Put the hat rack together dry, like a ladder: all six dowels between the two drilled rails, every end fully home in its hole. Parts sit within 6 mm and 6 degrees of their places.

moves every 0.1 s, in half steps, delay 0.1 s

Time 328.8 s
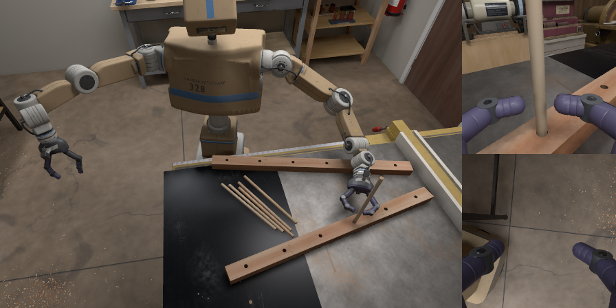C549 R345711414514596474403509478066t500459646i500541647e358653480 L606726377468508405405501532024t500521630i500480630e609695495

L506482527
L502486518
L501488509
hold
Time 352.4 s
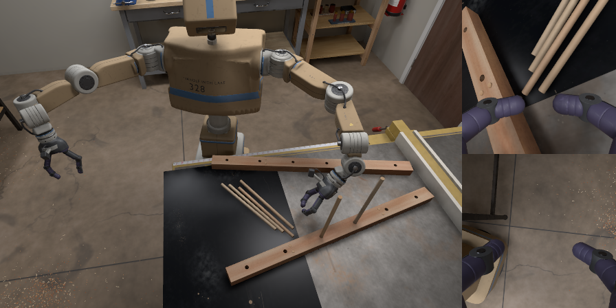C549 R344711414514596474403509478066t500459646i500541647e358653480 L556727383438574472516547587024t500520630i500480630e592662459

L449508514493530445500
L451510512497530443500
L454514513502528444500
L460518516509526447500
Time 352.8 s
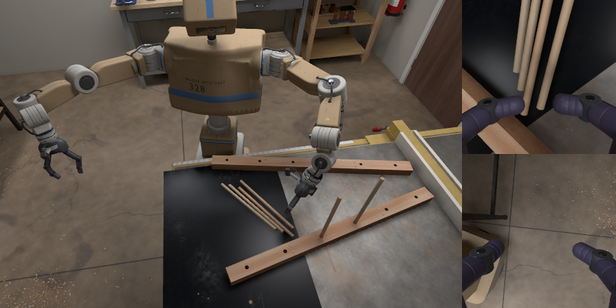C549 R344711414514596474403509478066t500459646i500541647e358653480 L546730385466592479553537577024t500520630i500480630e581652454

L469522515512522452500
L477520512512518459500
L486516511510512472500
L492508510508506483500
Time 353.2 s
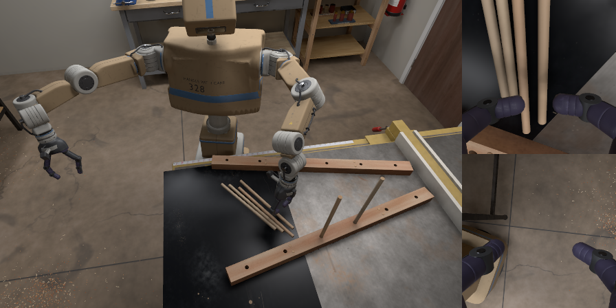C549 R344711413514596474403509478066t500459646i500541647e358653480 L540735387497599490573509567024t500520630i500480630e558650446

L498504508503502491500
L500500507
L502498506500500500500
hold
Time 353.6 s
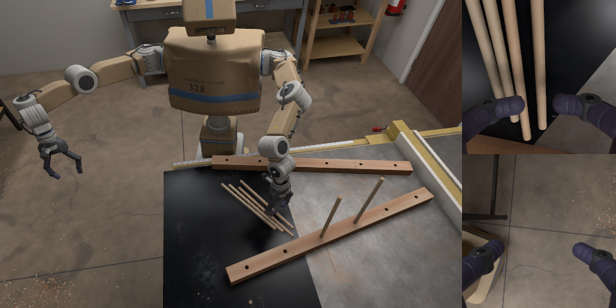C549 R344711413514596474403509478066t500459646i500541647e358653480 L539736388506600493576500565024t500520630i500480630e549652445

hold
hold
hold
L504498507
L507498507
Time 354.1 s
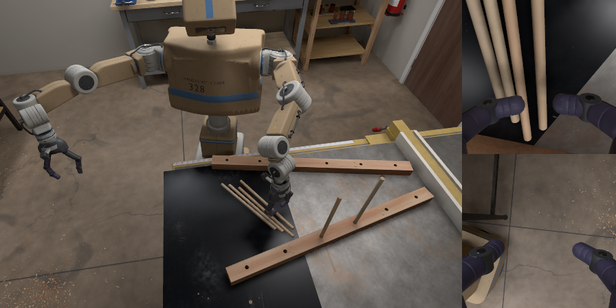C549 R344711414514596474403509478066t500459646i500541647e358653480 L539736388505600493576500565024t500520630i500480630e549652445

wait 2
L502498506
hold
L503504505
L504516507
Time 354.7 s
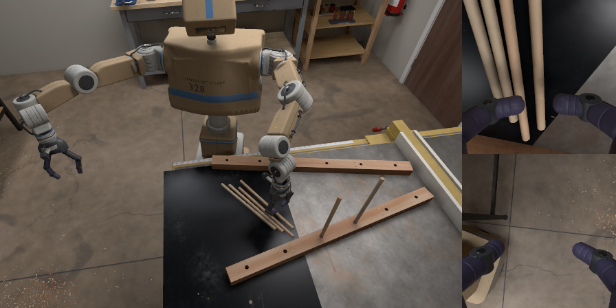C549 R344711414514596474403509478066t500459646i500541647e358653480 L539736389505600493576500565024t500520630i500480630e550651445

L507530507
L507540507
L507538507502500499500
L507524507
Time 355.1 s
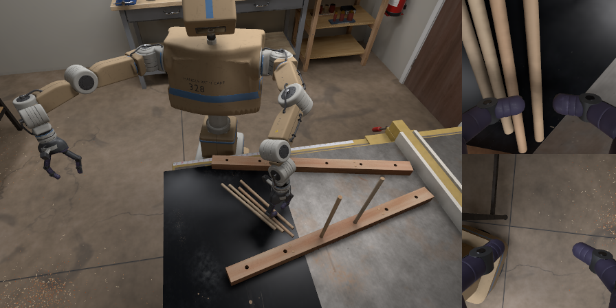C549 R344711414514596474403509478066t500459646i500541647e358653480 L540741389505600493576500565024t500520630i500480630e551655445

L509512511
L515506516
L524504523
L527502528i500499502
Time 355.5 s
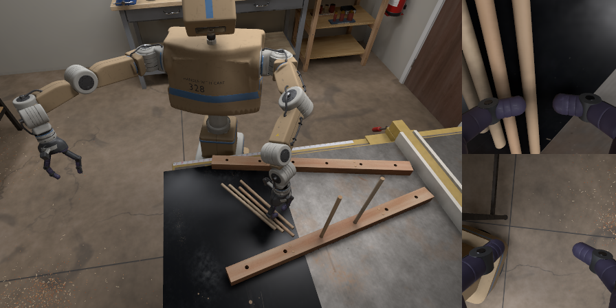C549 R344711414514596474403509478066t500459646i500541647e358653480 L541746390506600494576500565022t500520630i500481629e553657445

L531502530500500500500
L533502533
L531502530
L524498523
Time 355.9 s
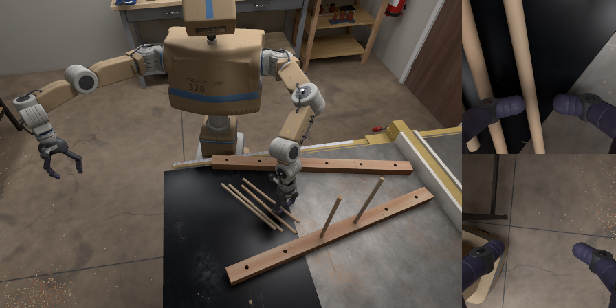C549 R344711414514596474403509478066t500459646i500541647e358653480 L547747395506600493576500565024t500520630i500480631e563655447

L514496515
L508498509i500501499
L503498505
hold
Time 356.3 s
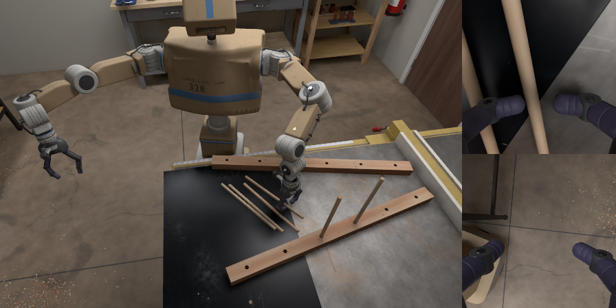C549 R344711414514596474403509478066t500459646i500541647e358653480 L550747398506600493576500565023t500520630i500480631e568654448

hold
hold
hold
L503498501
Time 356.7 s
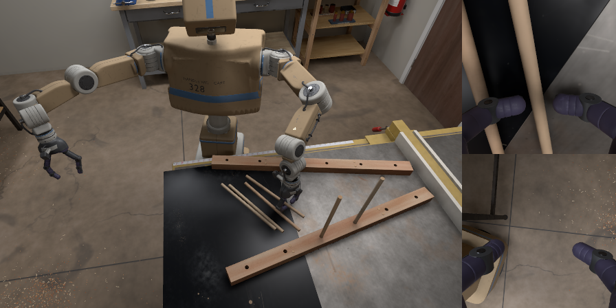C549 R344711414514596474403509478066t500459646i500541647e358653480 L550747398506600494576500565023t500520630i500481630e568654448

hold
L501498502
hold
hold
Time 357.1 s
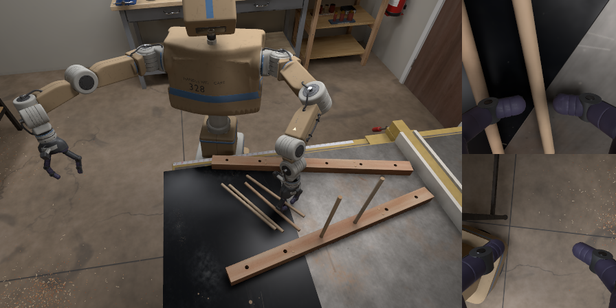C549 R344711414514596474403509478066t500459646i500541647e358653480 L551747398506600494576500565023t500520630i500481630e568654448

hold
L500498504500496500500
L499498506500490500500t500495500i500505500
L499500506500486500500
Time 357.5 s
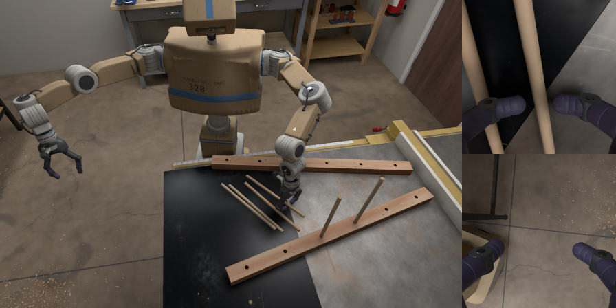C549 R344711414514596474403509478066t500459646i500541647e358653480 L550747398506600494575500566023t500520630i500481630e568654448

L499502506498486501500
L499502506498490501500t500497500i500505500
Li500505500
L500500504500498500500t500497500i500505500
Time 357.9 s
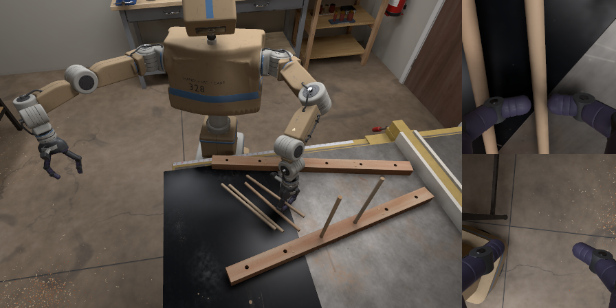C549 R344711414514596474403509478066t500459646i500541647e358653480 L550747399506600494569500573013t500515630i500486630e568655448

L502498503t500499500i500502500
Lt500494496i500510494
L502496503t500488491i500520485
Lt500483487i500527478
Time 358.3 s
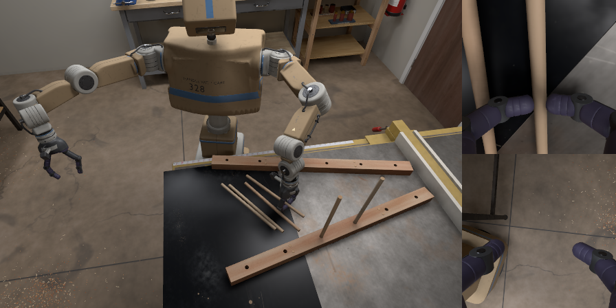C549 R344711414514596474403509478066t500459646i500541647e358653480 L550747399506600494568500573008t500513630i500489630e568655448

L502494503i500525481
Lt500483489i500526481
hold
hold
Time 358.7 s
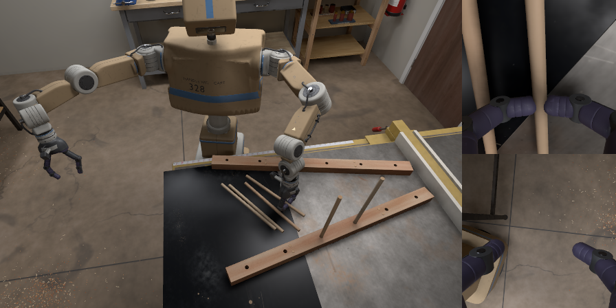C549 R344711414514596474403509478066t500459646i500541647e358653480 L550747399506600494568500573005t500512628i500491629e568655448

Li500526480
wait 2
L502492503
L502484503
L501472502
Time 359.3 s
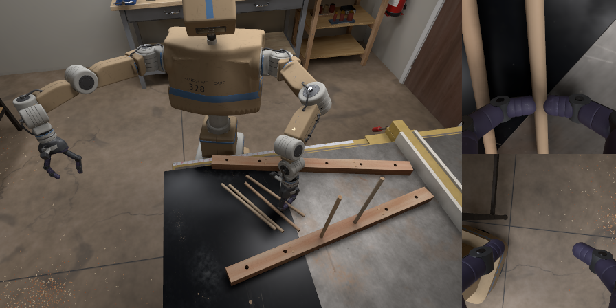C549 R344711414514596474403509478066t500459646i500541647e358653480 L550747399506600494568500573004t500512628i500491629e568655448

L500460500498498501500
L496448491496494505500
L494442475492486510500
L489440457486476519500
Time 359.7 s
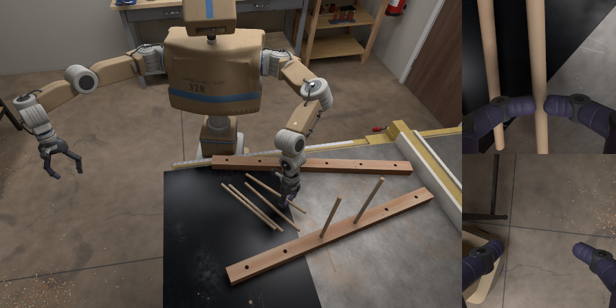C549 R344711414514596474403509478066t500459646i500541647e358653480 L549739398505600493567502574004t500511628i500491629e569651449

L489446445483470525500
L484454439482464531500
L483462437479460535500
L484468439482456538500
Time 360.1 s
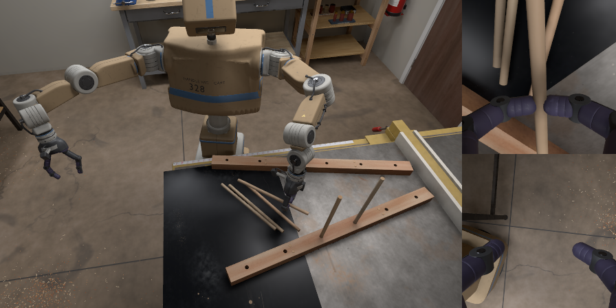C549 R344711414514596474403509478066t500459646i500541647e358653480 L546728386491598481548520585004t500511628i500491629e570649450

L486474445484456539500
L485478450485456540500
L486480456487458539500
L487484461488456541500
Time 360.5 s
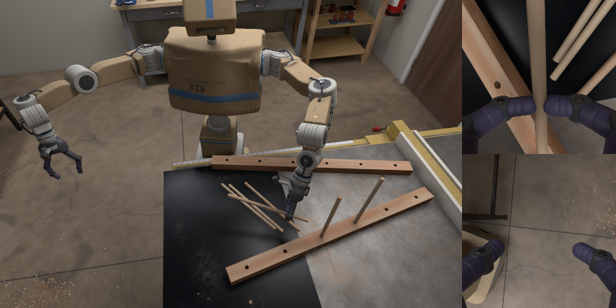C549 R344711414514596474403509478066t500459646i500541647e358653480 L542723374476591467516537591004t500511628i500491629e575653451

L489488464491456541500
L487490465493456540500
L487492465494456542500
L487492468494456542500
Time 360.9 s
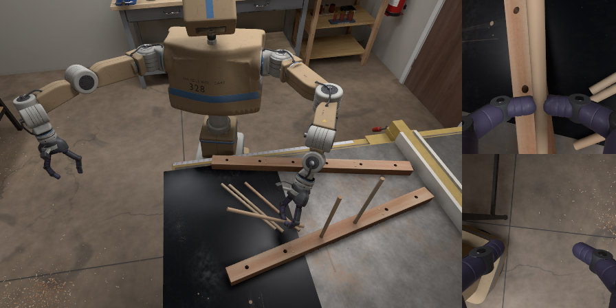C549 R344711414514596474403509478066t500459646i500541647e358653480 L539720364464578449470542586004t500511628i500491629e580660452

L487494468495456541500
L486494466495454541500
L485494465494456539500
L487492461496456538500e478548495
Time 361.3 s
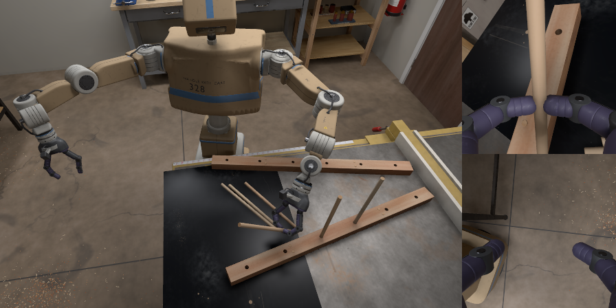C549 R344711414514596474403509478066t500459646i500541647e358653480 L536719356461565435434529569004t500511628i500491629e583668454

L486490456496456538500e463556490
L488492455496458534500e452556488
L491492460497466528500e451538486
L493492471499476520500e455524489
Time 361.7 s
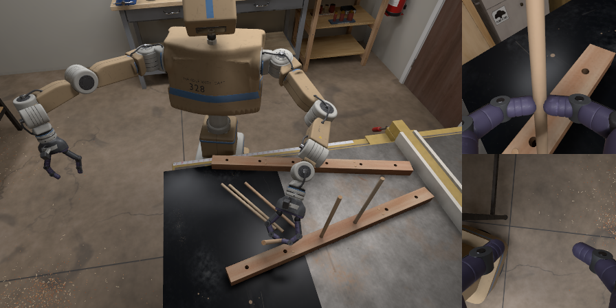C549 R344711414514596474403509478066t500459646i500541647e358653480 L533717346468554422410509543004t500511628i500491629e577679453

L494494480499484513500
L497496492499492506500
Li500527479
hold
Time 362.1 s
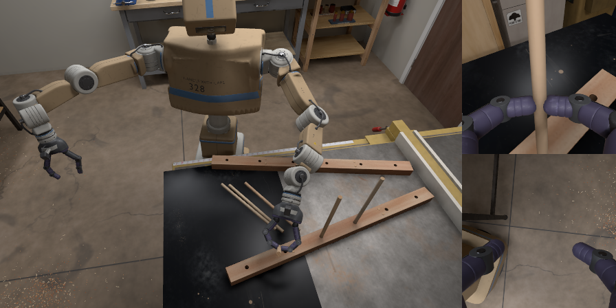C549 R344711413514596474403509478066t500459646i500541647e358653480 L532716340473551418405500532004t500511628i500491629e571682451

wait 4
L500496504
hold
hold
L509500499502500499500
L517506496504500500500
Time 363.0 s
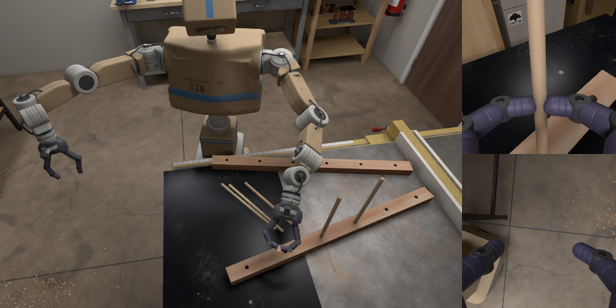C549 R344711414514596474403509478066t500459646i500541647e358653480 L532716340473550418405500531004t500511628i500491630e571682451

L522510498506500498500e478492488
L522512498508500497500e472492490
L519514500508500497500e472488490
L513512501
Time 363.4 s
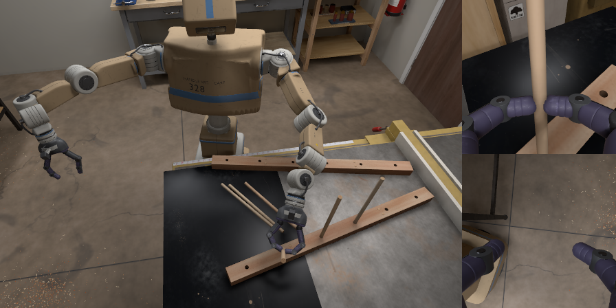C549 R344711414514596474403509478066t500459646i500541647e358653480 L536719339474554420405500531004t500511628i500491630e568681450

L507510503502498499500
L502510503
L501510502
L500508500
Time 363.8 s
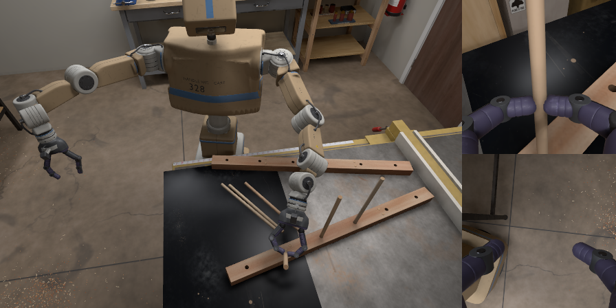C549 R344711414514596474403509478066t500459646i500541647e358653480 L537722338475556421405500531004t500511628i500491630e566680449

L498504501
L500502504
L502500506
hold
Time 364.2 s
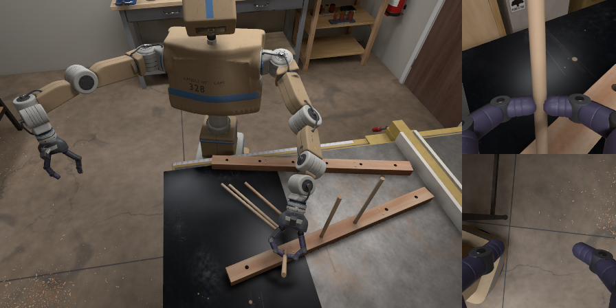C549 R344711414514596474403509478066t500459646i500541647e358653480 L537724337475556421405500531004t500511628i500491629e564680448

hold
L502498506496500500500
L501496509492500503500
L502494511486502504500
L503492512481502507500
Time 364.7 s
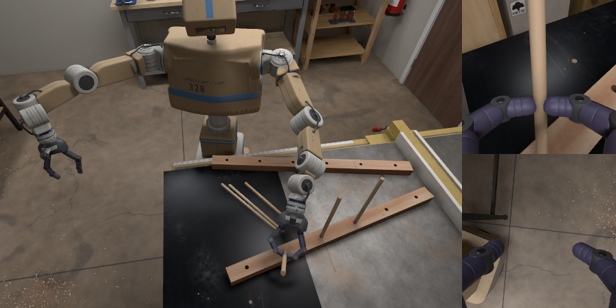C549 R344711413514596474403509478066t500459646i500541647e358653480 L537723338474553419405500531004t500511628i500491629e566682449

L505492516473500510500
L507492519467500512500
L508492523464500511500
L508494523467500512500
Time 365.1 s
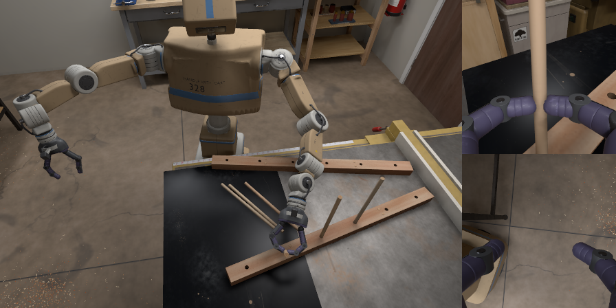C549 R344711414514596474403509478066t500459646i500541647e358653480 L537722340471535411405500531004t500511628i500491629e574692456

L507496522467500512500
L509496521469500511500
L507498519472500508500e496528519
L506500517477500508500
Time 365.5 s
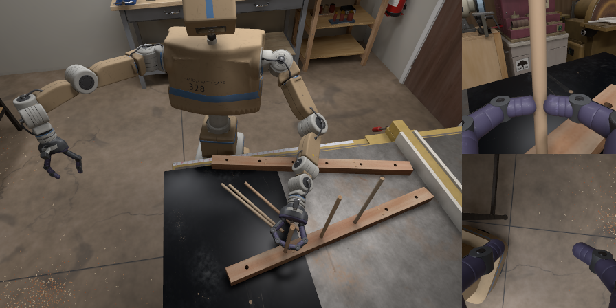C549 R344711414514596474403509478066t500459646i500541647e358653480 L539720344469512406405500531004t500511628i500491629e577702464

L505500516482500505500
L503502512486500504500
L504502509491500504500
L503504508
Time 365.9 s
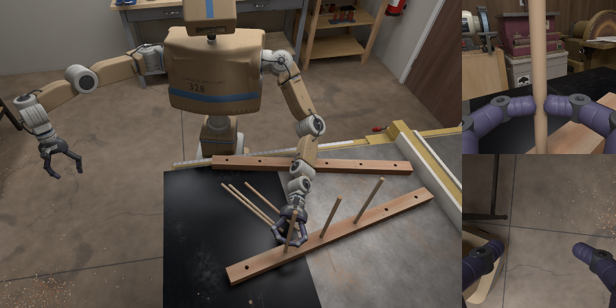C549 R344711414514596474403509478066t500459646i500541647e358653480 L539720346469501405405500531004t500511628i500491629e577706466

hold
hold
hold
L502504503506500498500
L503508505511500495500
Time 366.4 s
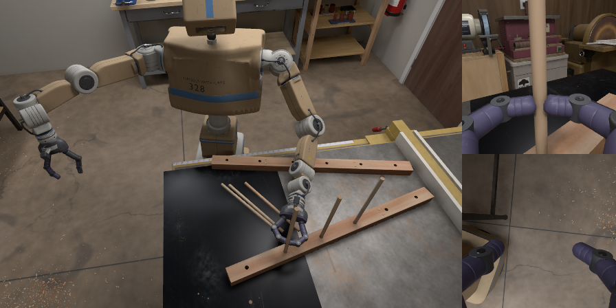C549 R344711414514596474403509478066t500459646i500541647e358653480 L540720347469499405405500531004t500511628i500491629e576707467

L504512507511500495500
L503518505509500496500
L503522505
L502528506
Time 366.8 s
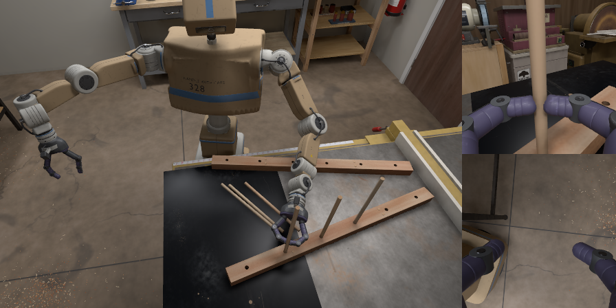C549 R344711414514596474403509478066t500459646i500541647e358653480 L540721347469505405405501531004t500511628i500491630e579706467

L502532506
L502536503
L502536503t500484490i500527478
L503536505
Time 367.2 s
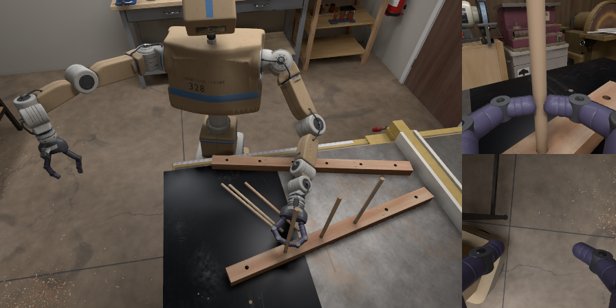C549 R344711414514596474403509478066t500459646i500541647e358653480 L540724347469505405405500531004t500511628i500491630e577706467

L502532506
L502532506t500483488i500526479
L502532506
hold
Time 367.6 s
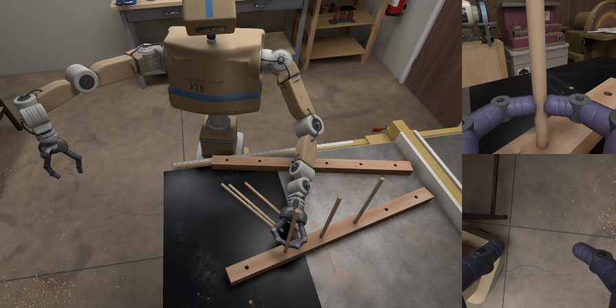C549 R344711414514596474403509478066t500459646i500541647e358653480 L540726347469505405405501531004t500512629i500491630e576707467

hold
L502520506506500498500
L502510506
L502502506506502498500
L502494506506502498500
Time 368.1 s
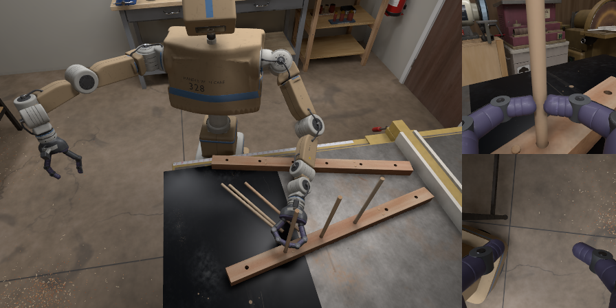C549 R344711414514596474403509478066t500459646i500541647e358653480 L540726347469506405405500531004t500512629i500491630e576707467

hold
L502494506
hold
hold
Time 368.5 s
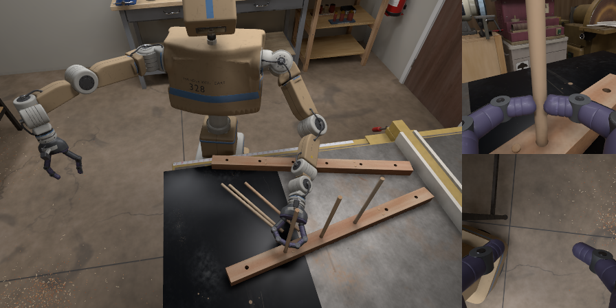C549 R344711413514596475403509478066t500459646i500541647e358653480 L540726348469509406405500532004t500512629i500491630e578706467

L502498503t500485490i500524482
L501502502t500493496i500511494
L501506502t500501500i500500501
L500508504t500503500i500498500
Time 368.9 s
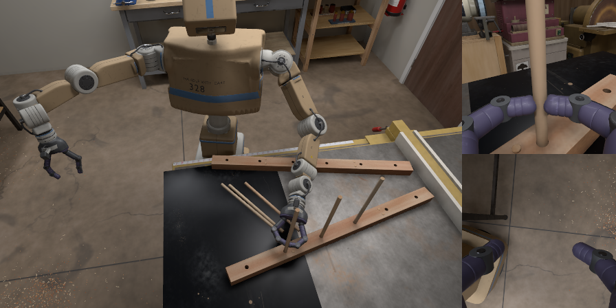C549 R344711414514596474403509478066t500459646i500541647e358653480 L540726348468509406405500532005t500512629i500491630e578706467

L503508508t500505500i500496500
L503502512t500509501i500490499
L507492522t500506501i500490500
L511486531i500494500
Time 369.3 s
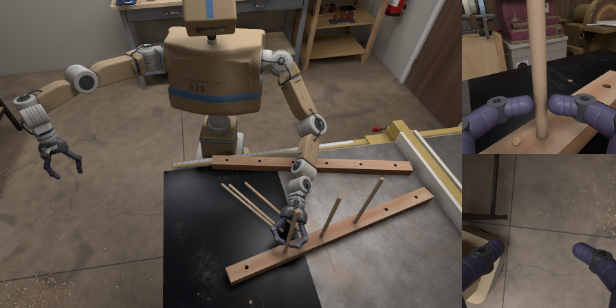C549 R344711413514596475403509478066t500459646i500541647e358653480 L540727349468509406405500532014t500517629i500486630e579707468

L514480536e535494521
L513478535t500499500e534490519
L510480527
L506486517
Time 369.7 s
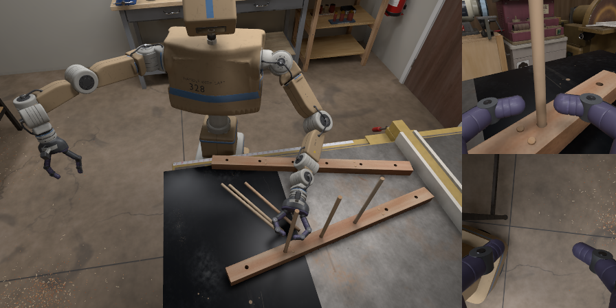C549 R344711414514596474403509478066t500459646i500541647e358653480 L543724355469509405405500531024t500521630i500480630e586706473

hold
hold
hold
hold
L500496507501504497500
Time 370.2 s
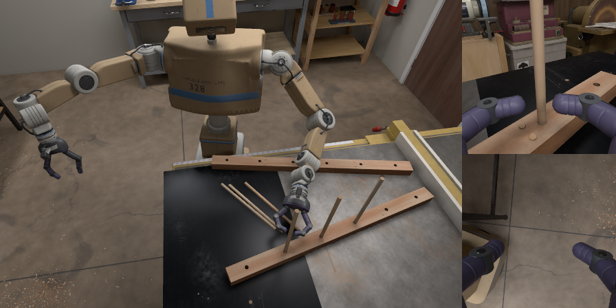C549 R344711414514596474403509478066t500459646i500541647e358653480 L543723357469509406405500532023t500520630i500480630e588706475

L499494513503510491500
L499492520507518481500
L499492524510526472500
L498488530512534464500
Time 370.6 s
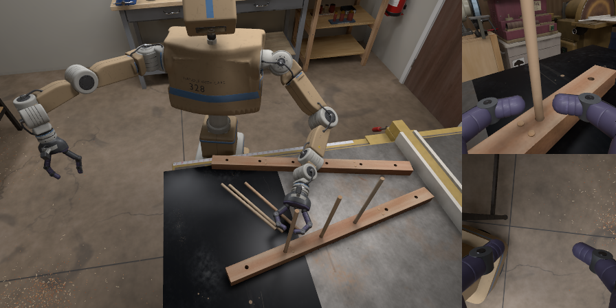C549 R344711414514596474403509478066t500459646i500541647e358653480 L543722359463514408408506538023t500520630i500480630e591703475

L498490534512538459500
L499490536512542456500
L498492534514542455500
L498492530513542454500
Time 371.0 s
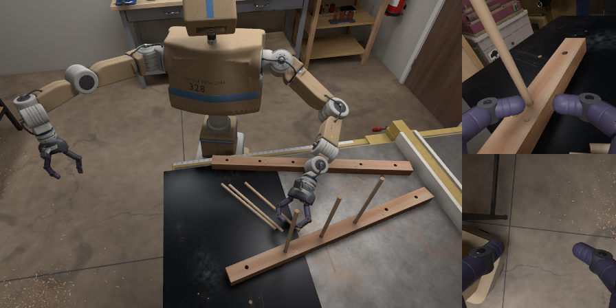C549 R344711414514596474403509478066t500459646i500541647e358653480 L542722366448534422425526561023t500520630i500480630e598691474

L498496527513540454500
L499498524513540454500
L500500522515538453500
L499504520515538453500
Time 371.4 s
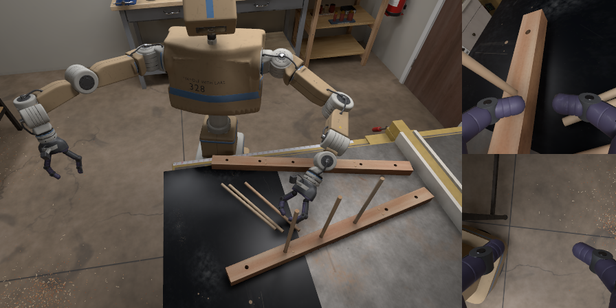C549 R344711414514596474403509478066t500459646i500541647e358653480 L541722372443558442457539581023t500520630i500480630e597679466

L499506520516538451500
L500510519516538451500
L502512518515538453500
L502516518513538454500
